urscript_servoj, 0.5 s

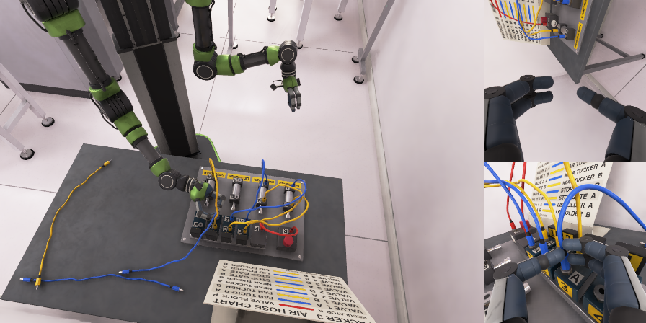R joints -19 10 55 120 -39 -36, 653 29 99, 97 22 -6, 22 -98 0, 0, tips 0 -9 126, 12 5 132, -12 10 131. L joints 64 -9 120 20 -99 -74, 384 480 199, 87 -17 -47, -44 21 -88, 31, tips 0 24 129, 12 -24 130, -12 -24 130. Torso joints 735. Base. Camera 996 -41 1073, -46 22 -86, 39 92 2
servoj([-0.3396, 0.1663, 0.9643, 2.0883, -0.6855, -0.6246]) # right
rq_move(255) # right
set_thumb([0.000, -0.009, 0.126]) # right
set_index([0.012, 0.005, 0.132]) # right
set_middle([-0.012, 0.010, 0.131]) # right
servoj([1.1089, -0.1523, 2.0872, 0.3529, -1.7331, -1.2855]) # left
rq_move(193) # left
set_thumb([0.000, 0.024, 0.129]) # left
set_index([0.012, -0.024, 0.130]) # left
set_middle([-0.012, -0.024, 0.130]) # left
set_torso([0.735])
set_base([0.000, 0.000, 0.0000])

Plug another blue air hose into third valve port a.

servoj([-0.3393, 0.1634, 0.9733, 2.0838, -0.6849, -0.6219]) # right
rq_move(193) # right
set_thumb([0.000, -0.024, 0.130]) # right
set_index([0.012, 0.023, 0.131]) # right
set_middle([-0.012, 0.023, 0.131]) # right
servoj([1.1103, -0.1529, 2.0872, 0.3537, -1.7330, -1.2869]) # left
rq_move(192) # left
set_thumb([0.000, 0.024, 0.130]) # left
set_base([0.000, 0.000, -0.0002])
